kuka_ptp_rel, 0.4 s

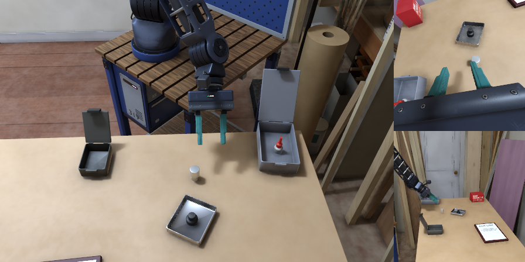R joints -25 27 47 128 59 -36 127, 484 515 98, 53 53 -66, 70 -71 0, 46. Camera 926 868 718, -51 -47 -72, -68 74 0

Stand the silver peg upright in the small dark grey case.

PTP_REL {A1 -2.57, A2 2.66, A3 -2.35, A4 -2.38, A5 6.59, A6 -7.19, A7 1.91}
